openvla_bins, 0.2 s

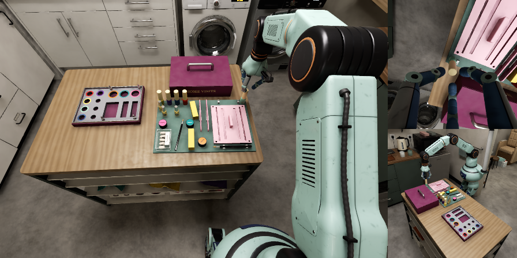R 236 -188 792, 0 52 86, -99 -11 6, 33, tips 0 -25 147, 21 12 146, -21 12 146. Base. Head 7 59. Camera 701, 0 -52 -85

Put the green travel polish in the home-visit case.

127 132 136 128 128 128 58 128 128 128 128 128 128 128 128 128 128 128 128 128 128
